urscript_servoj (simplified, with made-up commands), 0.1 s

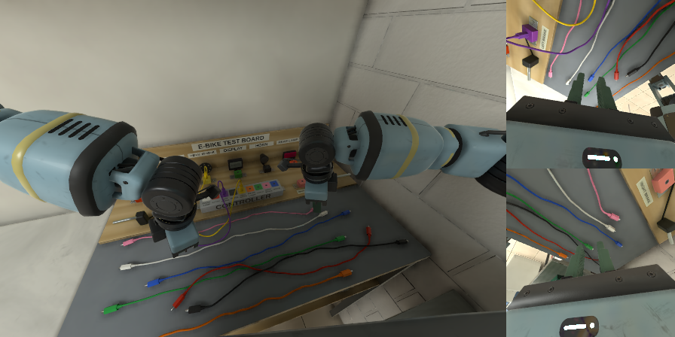R joints 113 39 -100 112 89 -97 4, 427 -210 135, 2 -26 -97, 93 -36 11, 24. L joints 132 28 -117 128 98 -81 34, 339 157 137, 7 27 -96, -85 -48 -20, 24. Torso joints 489. Base. Head -4 40. Camera 136 -6 522, 76 -5 -64, -7 -100 0
right: servoj([1.9799, 0.6785, -1.7502, 1.9564, 1.5612, -1.6982, 0.0721])
right: rq_move(199)
left: servoj([2.2967, 0.4825, -2.0416, 2.2417, 1.7151, -1.4175, 0.5952])
left: rq_move(199)
set_torso([0.489])
set_base([0.000, 0.000, 0.0000])
set_head([-0.0692, 0.6968])

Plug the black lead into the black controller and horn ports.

right: servoj([1.9863, 0.7409, -1.8341, 1.9799, 1.5142, -1.7707, -0.0168])
right: rq_move(192)
left: servoj([2.2490, 0.3354, -2.0427, 2.1867, 1.7824, -1.4690, 0.5772])
left: rq_move(192)
set_torso([0.491])
set_head([-0.0710, 0.6948])
